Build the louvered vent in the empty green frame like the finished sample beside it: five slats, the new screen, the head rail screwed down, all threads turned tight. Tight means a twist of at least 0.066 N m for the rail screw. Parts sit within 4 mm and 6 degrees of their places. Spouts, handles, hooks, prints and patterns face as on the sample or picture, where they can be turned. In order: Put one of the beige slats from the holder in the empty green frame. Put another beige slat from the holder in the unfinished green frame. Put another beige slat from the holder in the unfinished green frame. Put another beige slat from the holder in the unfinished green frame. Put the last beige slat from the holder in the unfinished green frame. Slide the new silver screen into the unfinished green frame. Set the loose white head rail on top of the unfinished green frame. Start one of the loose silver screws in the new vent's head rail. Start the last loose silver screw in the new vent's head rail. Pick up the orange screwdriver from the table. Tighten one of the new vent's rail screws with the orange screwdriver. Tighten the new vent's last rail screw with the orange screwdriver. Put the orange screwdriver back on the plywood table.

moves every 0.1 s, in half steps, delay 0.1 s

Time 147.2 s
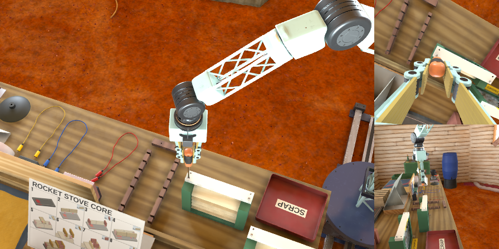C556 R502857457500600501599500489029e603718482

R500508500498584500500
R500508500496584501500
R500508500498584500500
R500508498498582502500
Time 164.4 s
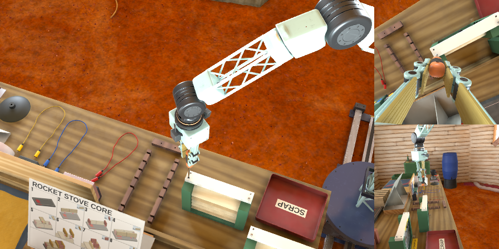C556 R502857457500600500555500416029e603718482

R502498500500422500500
R500500500500416500500
R502500500500416500500
R500498500500418500500
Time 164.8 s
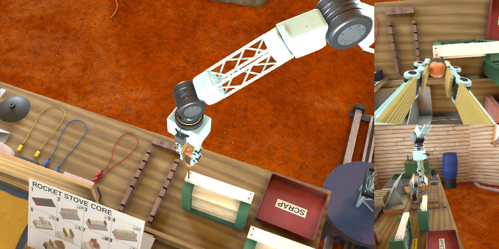C556 R502857456500600500588500453029e604717482

R500500500500418498500
R500500500500418498500
R500500500500420500500
R500500500500420500500
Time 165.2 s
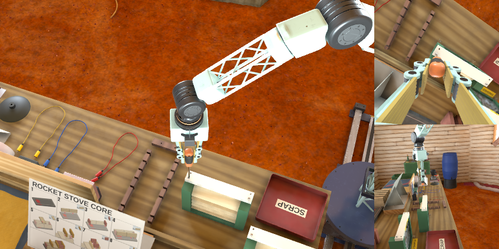C556 R502857456500600500599500512029e604717482

R500498500500418500500
R500500500500418500500
R500500500500420500500
R500500500500420500500
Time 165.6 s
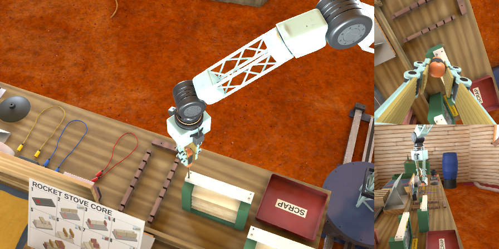C556 R502857456500600500575500566029e604717482

R500500500500418500500
R500498500500418500500
R500498500500418500500
R500500500500418500500
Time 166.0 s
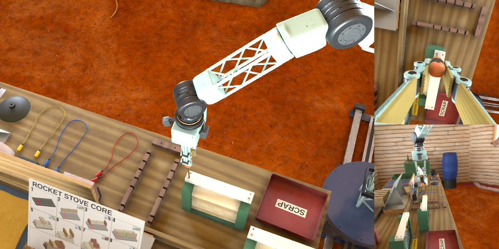C556 R503857456500600500525500597029e604717482

R500500500500418500500
R500500500500420500500
R500500500500420500500
R500500500500418500500
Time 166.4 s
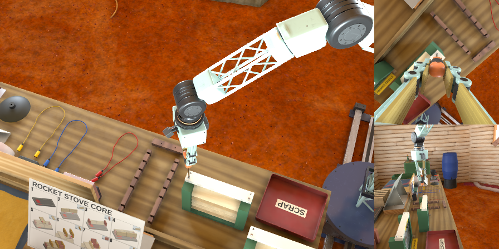C556 R503856456500600500465500594029e604717482

R500498500500418500500
R500498500500420500500
R500500500500420500500
R500500500500418500500
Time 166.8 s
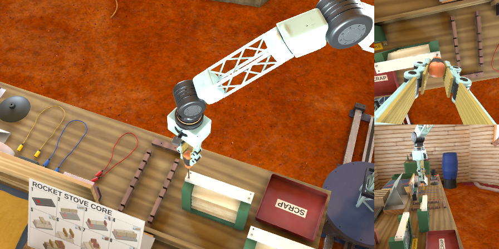C556 R502856456500600500418500558029e604717482

R500500500500418500500
R500500500500418500500
R500500500500418500500
R500500500500420500500
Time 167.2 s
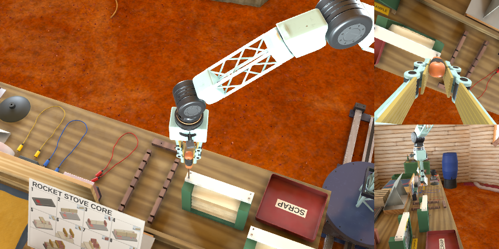C556 R502857456500600500400500501029e604717482

R500498500500420500500
R500500500500440500500
R500500502500472500500
hold
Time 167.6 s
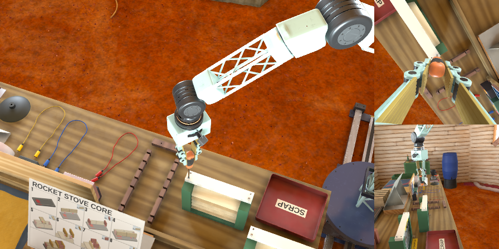C556 R502856456500600500412500452029e604717482

hold
R500498500500500500500
R500500498
hold
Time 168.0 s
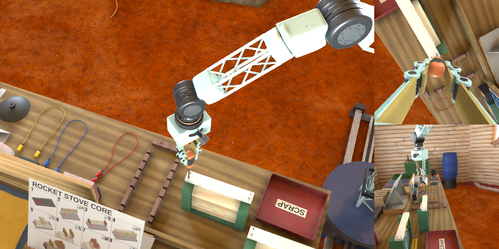C556 R502857456500600500416500446029e604717482

R500508498
R500512500500504500500
R500510500500532500500
R500506500500564500500
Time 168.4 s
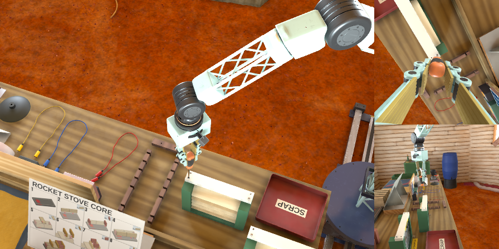C556 R502858456500600500414500449029e603718482

R498506502500582500500
R498506502500584500500
R498506502500584500500
R500506500500584502500
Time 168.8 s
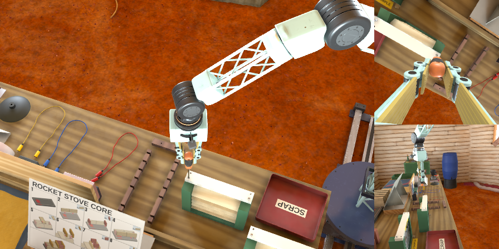C556 R502858456500600500400500505029e603718482

R500506500502584502500
R500506500500584500500
R500506500500584500500
R500506502500584500500
